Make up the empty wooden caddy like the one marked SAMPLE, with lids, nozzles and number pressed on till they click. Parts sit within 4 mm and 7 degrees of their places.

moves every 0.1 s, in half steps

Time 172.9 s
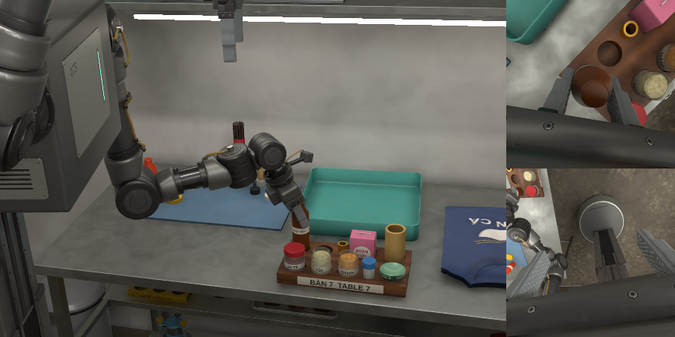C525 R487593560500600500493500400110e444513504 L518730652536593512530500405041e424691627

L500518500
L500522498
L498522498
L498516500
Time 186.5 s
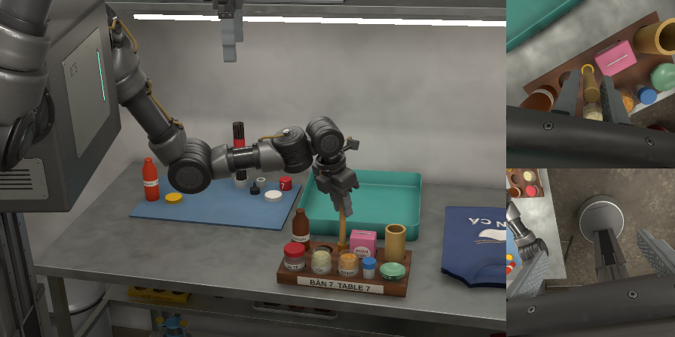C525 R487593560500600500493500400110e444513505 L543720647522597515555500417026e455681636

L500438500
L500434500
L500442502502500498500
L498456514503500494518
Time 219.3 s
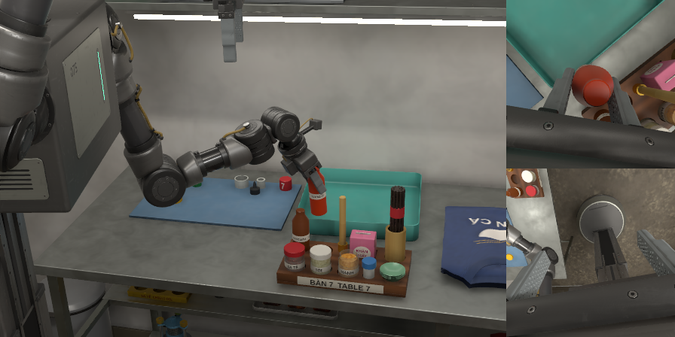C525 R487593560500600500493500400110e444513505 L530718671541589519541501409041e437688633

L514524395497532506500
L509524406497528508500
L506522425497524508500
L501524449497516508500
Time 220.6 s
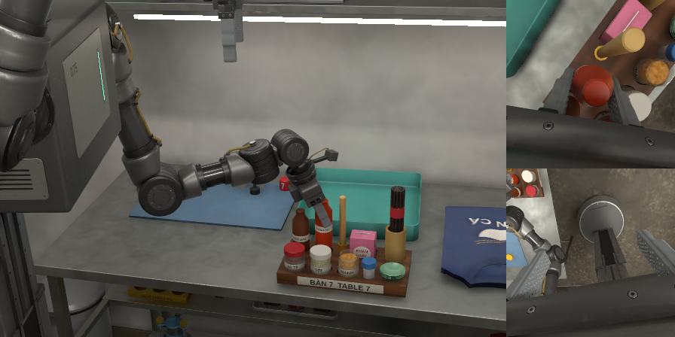C525 R487593560500600500493500400110e444513504 L531728648537593506517500401041e437689624

L498518498
L500516500
L500516500
L500520500
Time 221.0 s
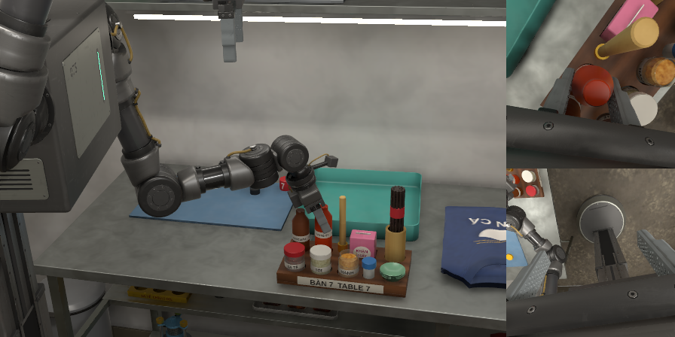C525 R487593560500600500493500400110e444513504 L531731648537593506516500401041e437689623

L498522500
L498518500
L498510500
L500502500
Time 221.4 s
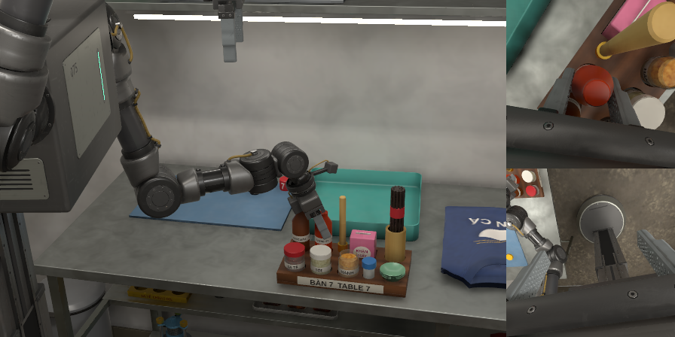C525 R487593560500600500493500400110e444513504 L531735648537593506517500401041e437689623

L500500500
hold
hold
L500502500500500500511
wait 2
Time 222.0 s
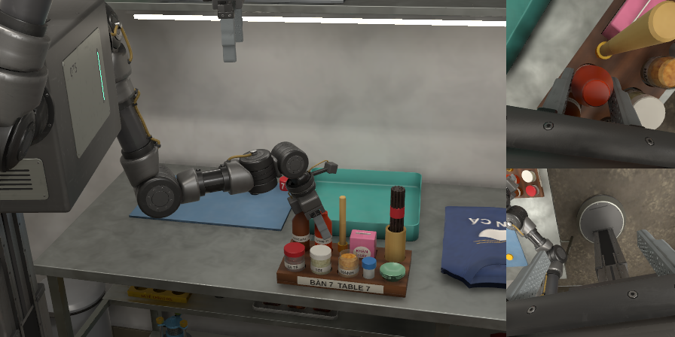C525 R487593560500600500493500400110e444513504 L531735648537593506517500401049e437689623

L500500500
L500490500
L500472500
L500450500
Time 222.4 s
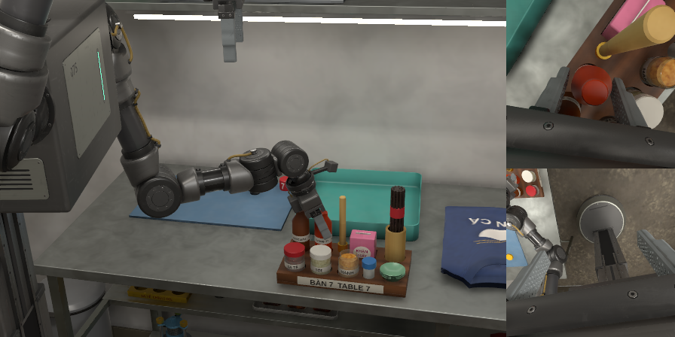C525 R487593560500600500493500400110e444513504 L531733648537593506516500401052e437689623

L500434500
L498428502500498500508
L497428506500496500500
L488440518500492498500
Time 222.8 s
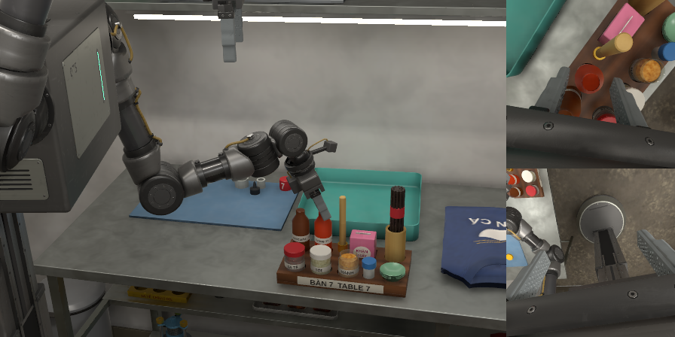C525 R487593560500600500493500400110e444513505 L531720649537593507518500402055e438689626

L476456534500488498500
L459478554502484498500
L444494574502480498500
L431508584500476500500
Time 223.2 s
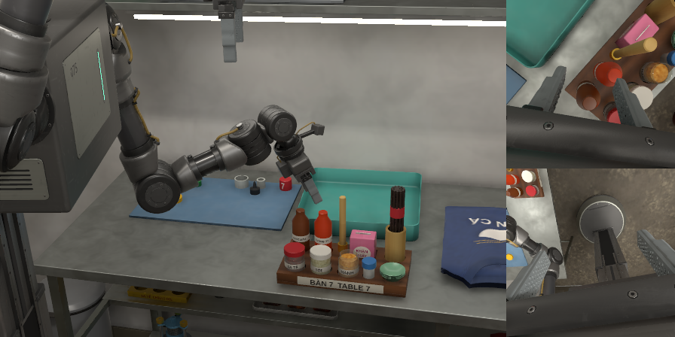C525 R487593560500600500493500400110e444513504 L524714659538592511528500404060e434690629

L425518589498472502500
L423524589499468504500
L421526590499466504500
L419526588499466506500
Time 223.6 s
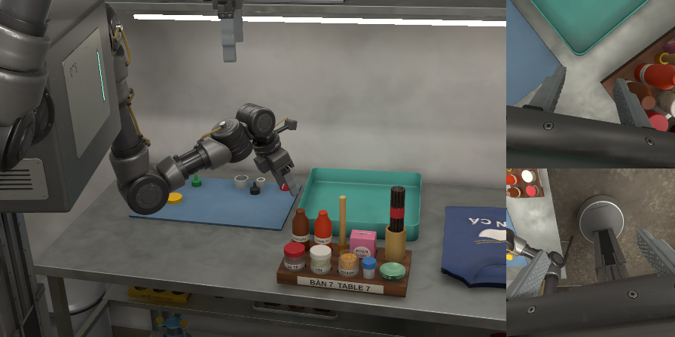C525 R487593560500600500493500400110e444513504 L509718676533593517547499412060e426691631

L415526584499464506500
L412522581497462506500
L410522579495462507500
L408520577495462507500
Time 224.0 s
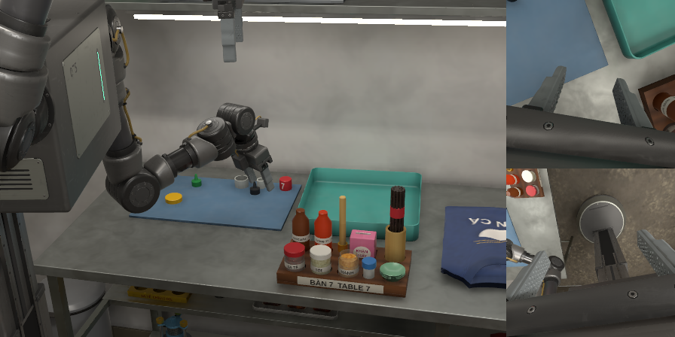C525 R487593560500600500493500400110e444513504 L492723693524594522568500427060e420691634

L405522574495462507500
L403522572493460507500
L402522568493462507500
L402524566493464505500
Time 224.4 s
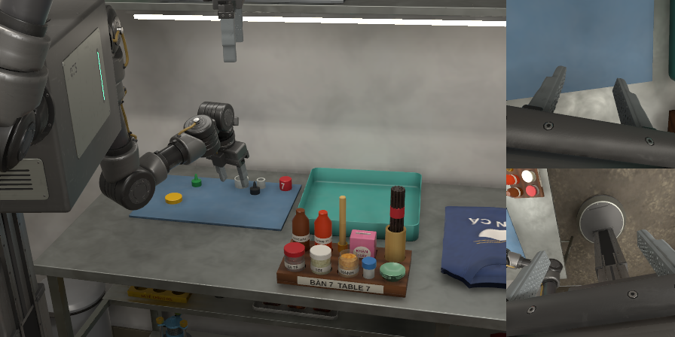C525 R487593560500600500493500400110e444513504 L473727707514596522585500447060e417691637

L402528564493466505500
L401532560493466505500
L403534558494470503500
L403536558494472503500
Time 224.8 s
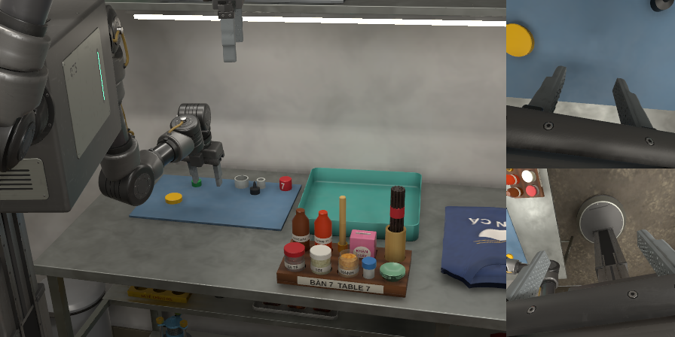C525 R487593560500600500493500400110e444513504 L453733720507598520594500467060e417691640

L405536556494474503500
L412534548494478503500
L421532543494480503500
L438526535496484503500
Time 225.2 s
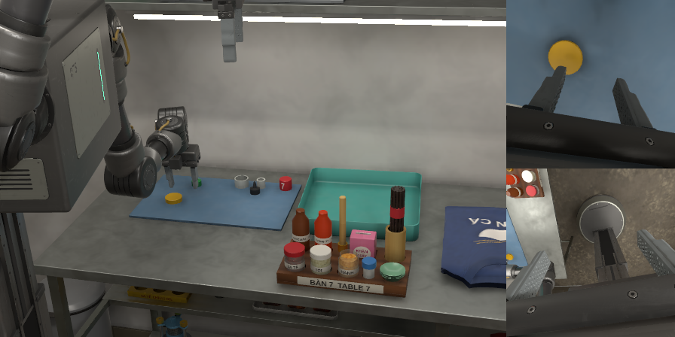C525 R487593560500600500493500400110e444513504 L436740730503599516598500483060e418689646

L453522525496488503500
L470516514496494501500
L485508506
hold
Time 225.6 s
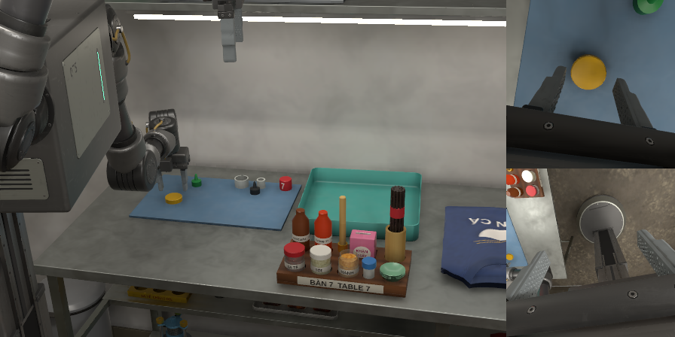C525 R487593560500600500493500400110e444513504 L429744733502599513599500488060e419688649

hold
hold
L500508498
L500518498
L500530498
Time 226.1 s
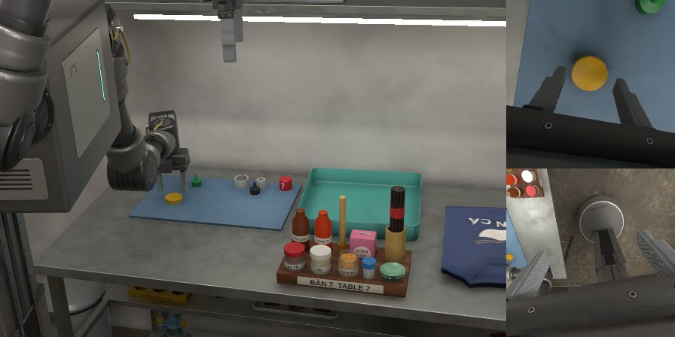C525 R487593560500600500493500400110e444513504 L429745733502599514599500488060e419688649

L500534500502500502500
L500530500
L500518500
L500506500
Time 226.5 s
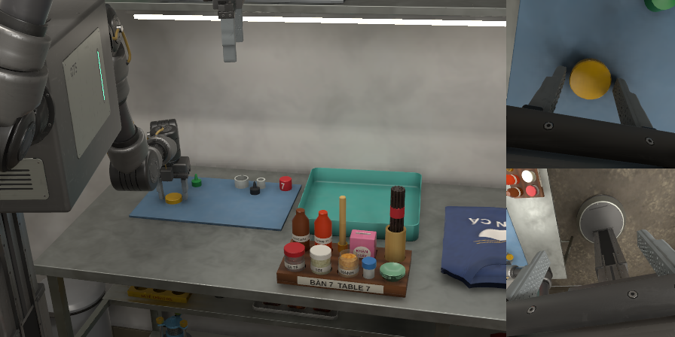C525 R487593560500600500493500400110e444513504 L429751733501599514599501488060e420688649

hold
hold
L500500500500500500482
hold
hold
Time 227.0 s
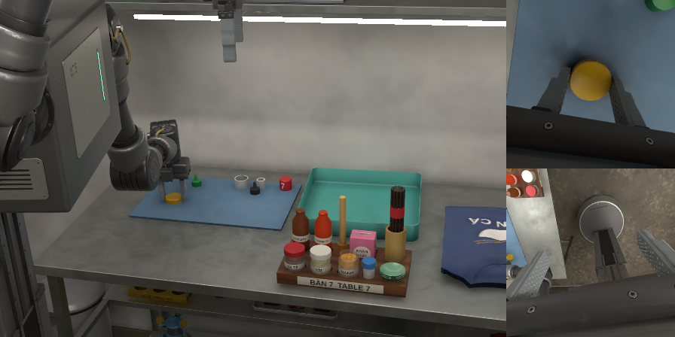C525 R487593560500600500493500400110e444513504 L429751733501599514599501488049e420688649

hold
hold
L500500500500500500492
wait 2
L503486495500500500490
L511474488502502500500
L523466475504504499500
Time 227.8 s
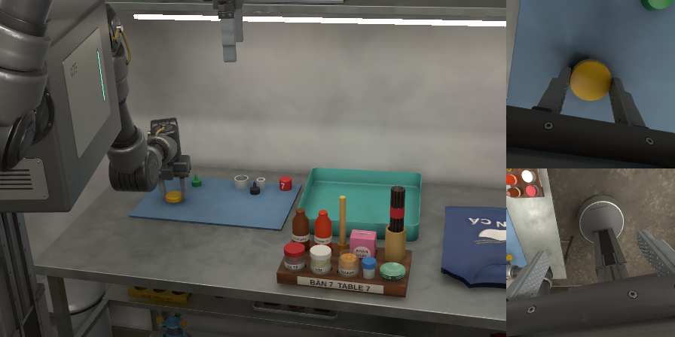C525 R487593560500600500493500400110e444513505 L429749732501599515599501488049e420689648

L537468459504508497500
L550468441502510500500
L561468429502512500500
L566470420502514500500
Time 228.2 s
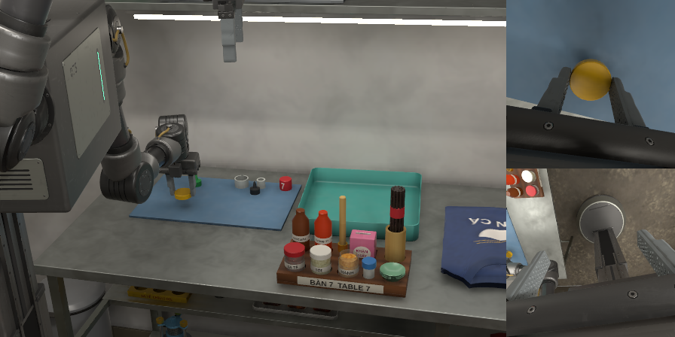C525 R487593560500600500493500400110e444513505 L439742722502598517598501482049e416691639

L571470414500518498500
L573472411500520498500
L572474409500522498500
L568476408500524500500
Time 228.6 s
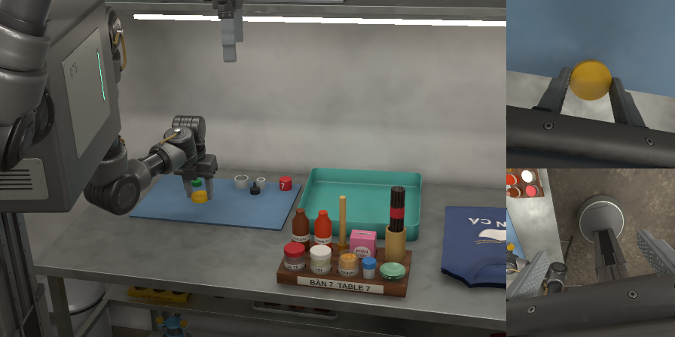C525 R487593560500600500493500400110e444513505 L453737705505598518595501469049e408692631

L568476404500526500500e457496498
L566476404500530500500
L566478404500532498500
L567480402500532498500
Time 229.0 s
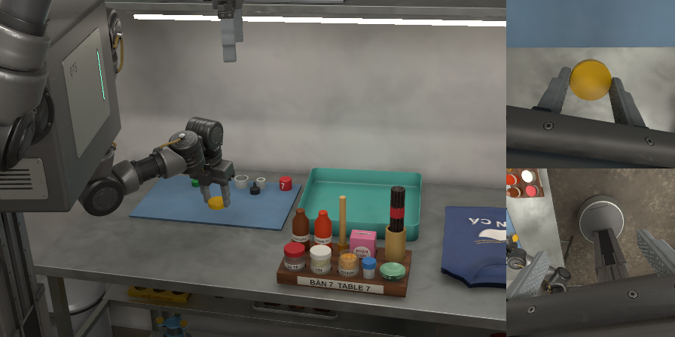C525 R487593560500600500493500400110e444512505 L465732686508598517587501451049e400691632

L569480402500534498500
L568482404500534500500
L570484406500536500500
L574486407500536500500
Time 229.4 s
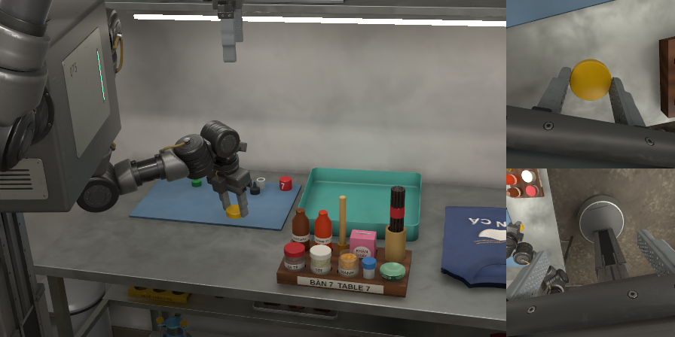C525 R487593560500600500493500400110e444512504 L479729666512598515574501433049e400690637

L578488408498536500500
L583490414498534500500
L588492417498532500500
L595494424500530500500
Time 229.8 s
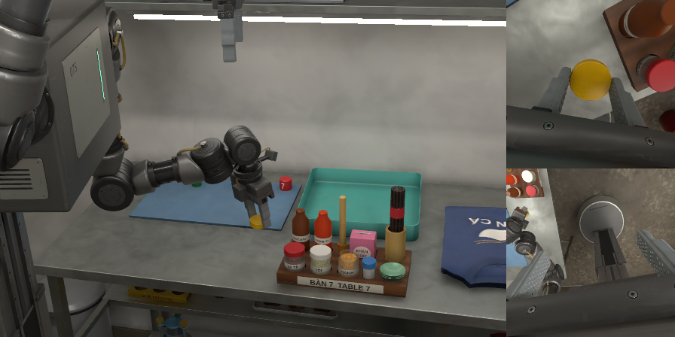C525 R487593560500600500493500400110e444512505 L494727648515598511556501417049e412691638

L597498430500528500500
L600500438498526500500
L603502441498524500500
L606504447498522500500
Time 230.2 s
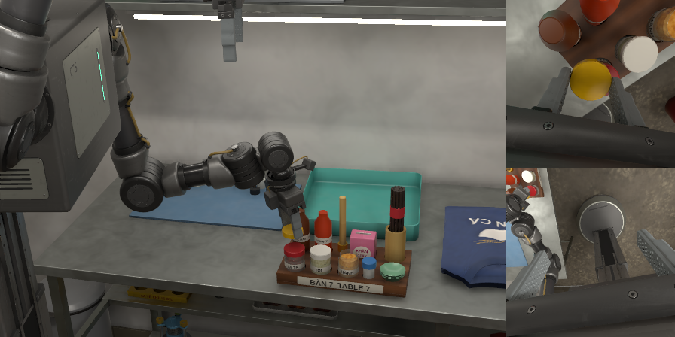C525 R487593560500600500493500400110e444512505 L514727635516598508540501409049e430690633

L606506451498520500500
L601506458498518500500
L594504463500516502500
L577504473500512502500
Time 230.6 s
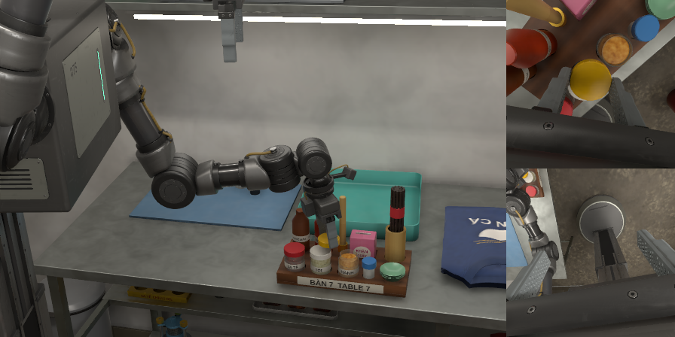C525 R487593560500600500493500400110e444512505 L534728626515599505528501404049e449685627

L560506482498510502500
L537512489498506502500
L519516493498502502500
hold
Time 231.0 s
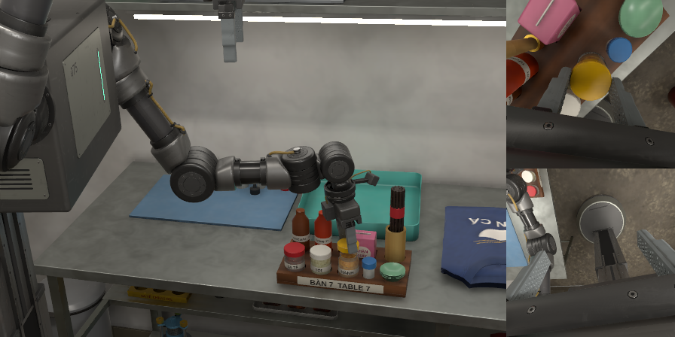C525 R487593560500600500493500400110e444512505 L543730623513599504524501403049e458680624

L500504500500500500500
hold
hold
L500508500
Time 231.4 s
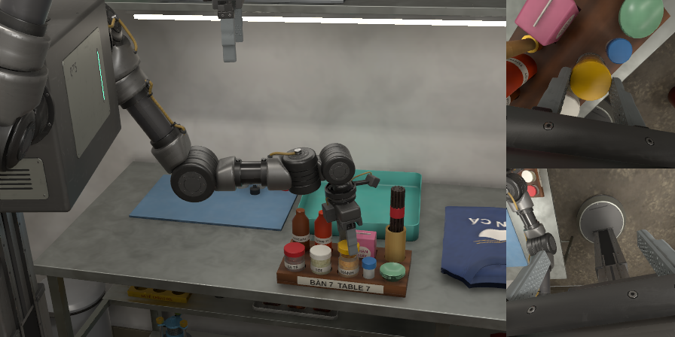C525 R487593560500600500493500400110e444512504 L543731623513599504524501403049e458680624

L500514498500500498500
L499518496
L498518498
L498520500
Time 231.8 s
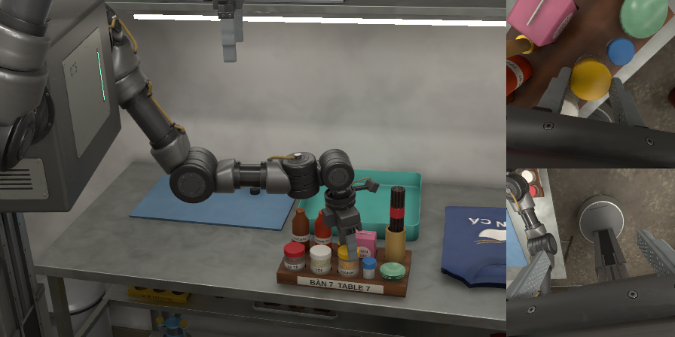C525 R487593560500600500493500400110e444512504 L543735623514599504524500403049e458681623

L500520500
L500522500
L500524500
L500530500
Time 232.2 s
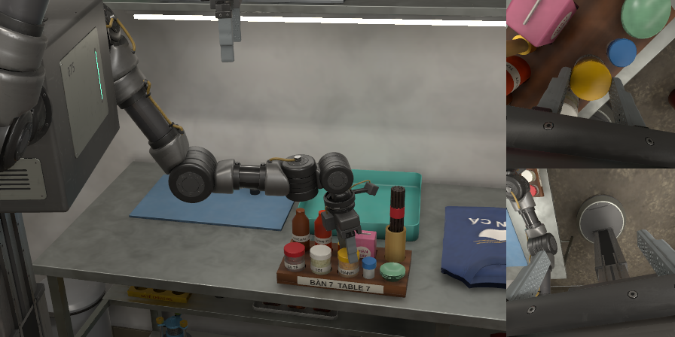C525 R486593560500600500493500400110e444512504 L543736623515599504524500403049e458680623

L500530502
L500532502
L500530502
L498520502
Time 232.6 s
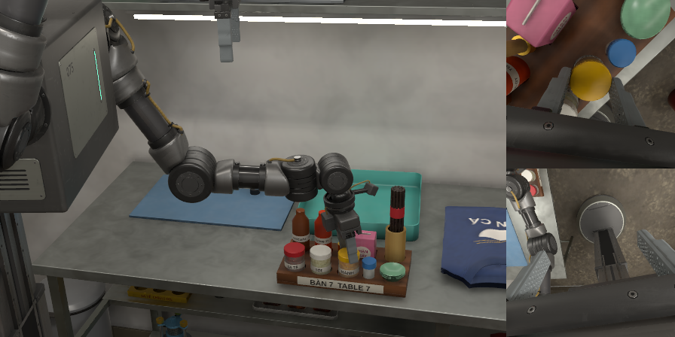C525 R486593560500600500493500400110e444512504 L543736623515599504524500403049e458680623

L498508502
L498496502
L498486500
L498484500
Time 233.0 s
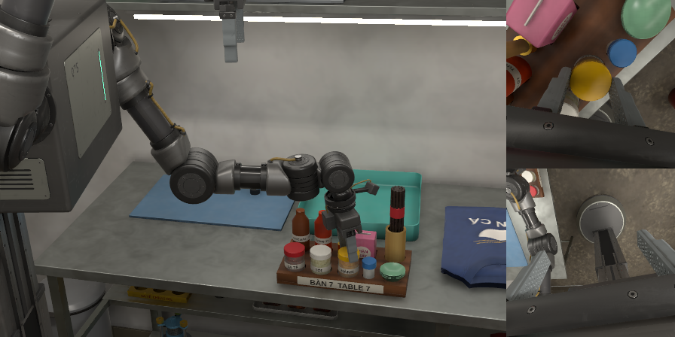C525 R487593560500600500493500400110e444513504 L543735623514599504524500403049e458681623

hold
hold
hold
hold
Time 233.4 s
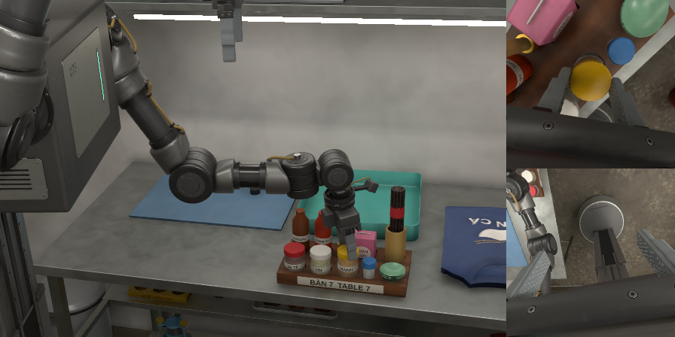C525 R487593560500600500493500400110e444512504 L543734623514599504524500403049e458681623

hold
hold
hold
L498506500
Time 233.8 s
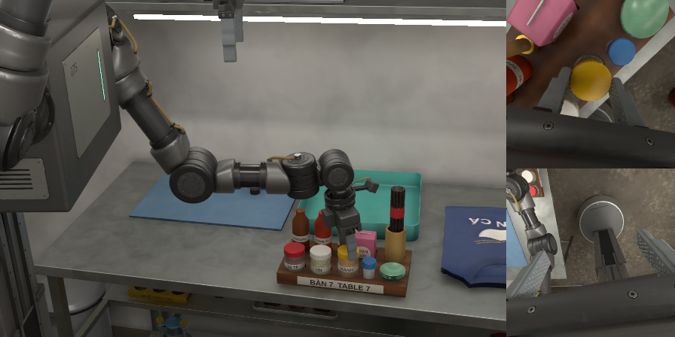C525 R487593560500600500493500400110e444512505 L543734623514599504524500403049e458681623

L500514500
hold
L500504500500500500511
hold
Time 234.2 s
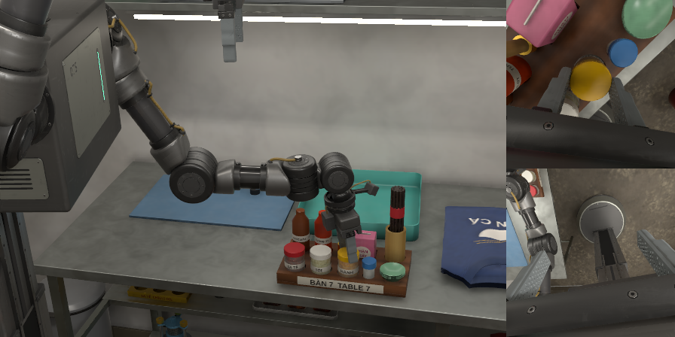C525 R487593560500600500493500400110e444512504 L543736623514599504524500403049e458681623

hold
hold
L500498500
L500482500
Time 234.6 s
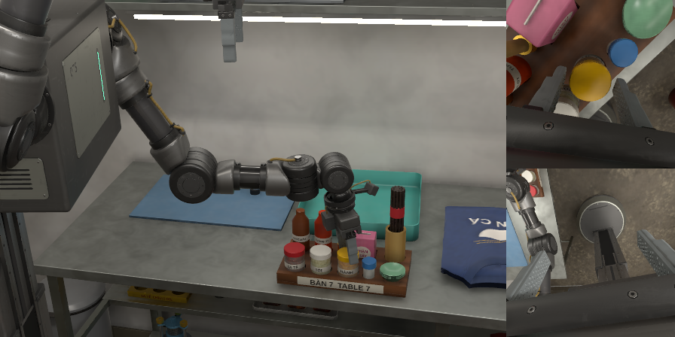C525 R487593560500600500493500400110e444512504 L543736623514599504524500403060e458681623

L498462500
L497442506501496496500
L492432515503490492480
L481426537504486487500
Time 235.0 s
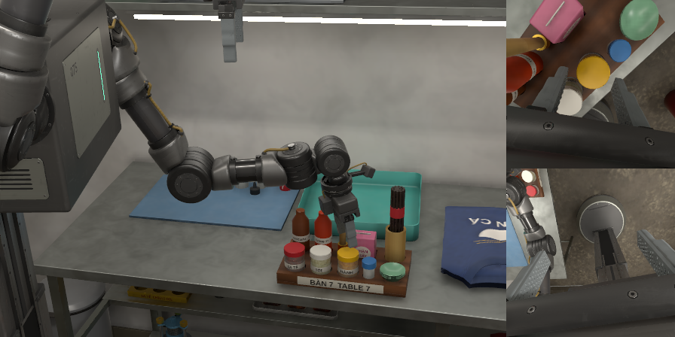C525 R487593560500600500493500400110e444512504 L542724625518598506528501404048e456681625

L467430555504482487500
L454444579504478487500
L446460592503474490500
L439478601503474492500
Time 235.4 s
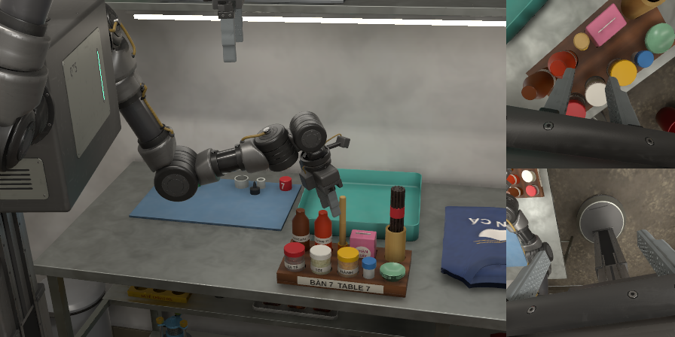C525 R487593560500600500493500400110e444512504 L533714641525596511542500409040e447685634

L436490606505472491500
L436504604505472493500
L434512604505472493500
L435518602503472495500
